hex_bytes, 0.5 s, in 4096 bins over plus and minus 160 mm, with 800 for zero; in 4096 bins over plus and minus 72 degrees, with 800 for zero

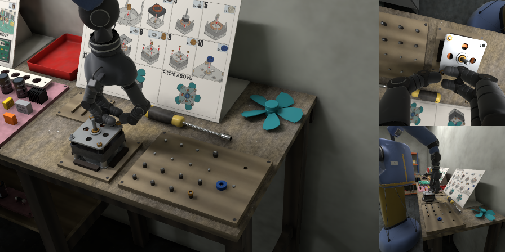R -203 701 928, 0 100 0, -94 0 35, 1, tips 0 -12 159, 15 13 161, -15 10 160. Camera 766, -5 62 79, 100 7 0

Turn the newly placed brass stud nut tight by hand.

81F7C1802803808CD7FFF8008247CE8007A37DC8007F07D7
